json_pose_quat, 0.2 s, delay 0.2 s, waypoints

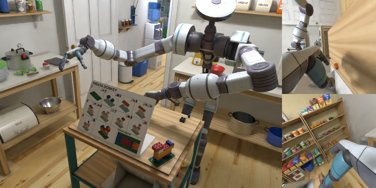R 680 -692 1146, 52 62 -59, 76 -65 0, 119, tips 21 -14 152, 30 130 154, 6 130 155. L 599 -226 961, 71 -41 -57, 50 86 0, 34, tips 21 -20 153, 22 -95 155, 8 -55 93. Base. Camera 1573 311 1628, -78 -43 -45, -51 86 6
{"right": {"position": [0.680, -0.692, 1.146], "rotation": [0.190, -0.809, -0.376, -0.410], "gripper": 0.119, "thumb": [0.021, -0.014, 0.152], "index": [0.030, 0.130, 0.154], "middle": [0.006, 0.130, 0.155]}, "left": {"position": [0.599, -0.226, 0.961], "rotation": [0.446, 0.231, 0.856, -0.121], "gripper": 0.034, "thumb": [0.021, -0.020, 0.153], "index": [0.022, -0.095, 0.155], "middle": [0.008, -0.055, 0.093]}, "base": [0.000, 0.000, 0.000]}

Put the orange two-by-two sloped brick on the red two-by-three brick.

{"right": {"rotation": [0.192, -0.812, -0.376, -0.404]}, "left": {"position": [0.608, -0.302, 0.941], "rotation": [0.447, 0.236, 0.854, -0.124], "gripper": 0.035, "index": [0.021, -0.096, 0.155], "middle": [0.009, -0.055, 0.093]}}
